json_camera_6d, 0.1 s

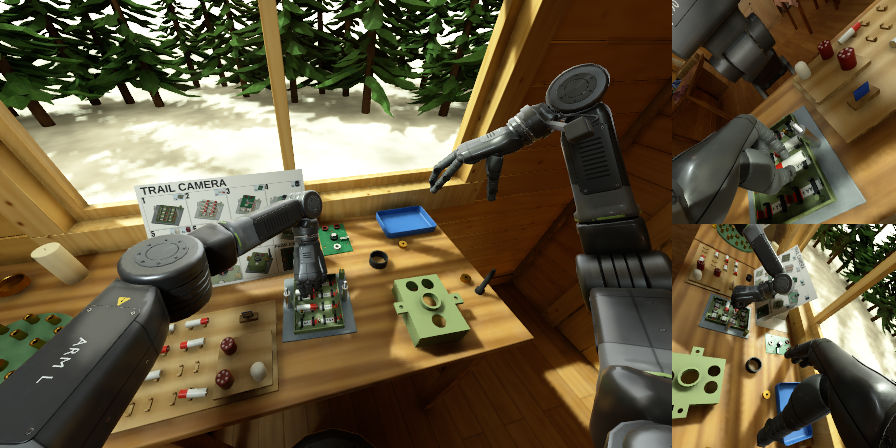R 279 -72 511, -1 76 65, -96 -20 22, 96, tips 15 -12 123, 21 106 124, 4 106 125, -13 107 122, -28 104 102. L -80 172 606, -1 76 65, -15 -65 75, 1, tips 15 -36 124, 16 -59 125, 7 -45 63, -10 -42 56, -22 -42 51. Base. Camera 563, 1 -76 -65
{"right": {"position": [0.279, -0.072, 0.511], "rotation": [-0.295, 0.620, -0.727, -0.955, -0.198, 0.219], "gripper": 0.096, "thumb": [0.015, -0.012, 0.123], "index": [0.021, 0.106, 0.124], "middle": [0.004, 0.106, 0.125], "ring": [-0.013, 0.107, 0.122], "little": [-0.028, 0.104, 0.102]}, "left": {"position": [-0.080, 0.172, 0.606], "rotation": [-0.989, 0.091, -0.119, -0.149, -0.646, 0.749], "gripper": 0.001, "thumb": [0.015, -0.036, 0.124], "index": [0.016, -0.059, 0.125], "middle": [0.007, -0.045, 0.063], "ring": [-0.010, -0.042, 0.056], "little": [-0.022, -0.042, 0.051]}, "base": [0.000, 0.000, 0.000]}

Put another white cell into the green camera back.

{"right": {"position": [0.280, -0.072, 0.511], "rotation": [-0.295, 0.620, -0.727, -0.955, -0.198, 0.219], "gripper": 0.096, "thumb": [0.015, -0.012, 0.123], "index": [0.021, 0.106, 0.124], "middle": [0.004, 0.106, 0.125], "ring": [-0.013, 0.107, 0.122], "little": [-0.028, 0.104, 0.102]}, "left": {"position": [-0.079, 0.173, 0.607], "rotation": [-0.987, 0.096, -0.126, -0.158, -0.645, 0.748], "gripper": 0.000, "thumb": [0.017, -0.053, 0.118], "index": [0.019, -0.045, 0.120], "middle": [0.007, -0.044, 0.063], "ring": [-0.010, -0.042, 0.057], "little": [-0.022, -0.042, 0.051]}, "base": [0.000, 0.000, 0.000]}
